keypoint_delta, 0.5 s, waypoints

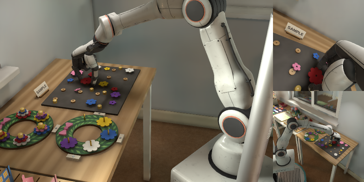R -230 647 1187, 0 100 0, -85 0 53, 32, tips 21 29 177, 21 102 178, 9 62 99, -14 58 88, -31 57 80. Base. Camera 683, -1 52 86, 100 2 0

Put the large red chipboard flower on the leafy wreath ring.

R506458450484501503516501496t500505499i500494499m500500500r500500500l500500501 B500500500
